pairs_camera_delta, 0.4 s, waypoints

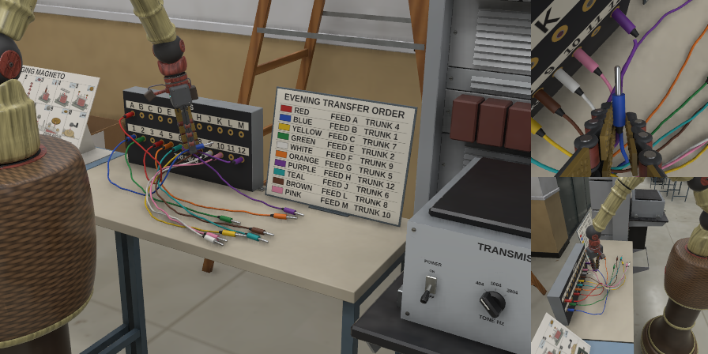R -207 -88 2026, 19 93 32, 23 27 -93, 12. Base. Camera 803, -1 -93 -36

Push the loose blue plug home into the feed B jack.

position x=-2 y=-7 z=-6 rotation rx=+1.3 ry=+1.2 rz=+2.3 grip=-12 | base forward=+0 left=+0 turn_left=+0.0
